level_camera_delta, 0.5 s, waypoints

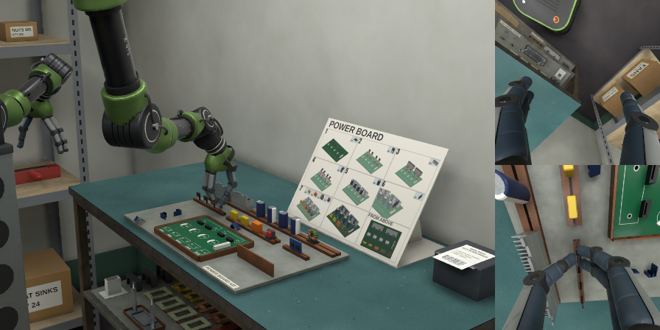R -75 600 1721, 0 100 0, -82 0 -57, 0, tips 0 -9 145, 12 8 147, -12 8 147. L -603 480 1854, 0 100 0, -94 0 35, 126, tips 0 75 145, 12 -74 147, -12 -74 147. Base. Camera 654, 0 28 96, 100 0 0

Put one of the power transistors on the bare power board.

R515463398498500502500t500506498i500495498m500495498 L500500500 B500500500
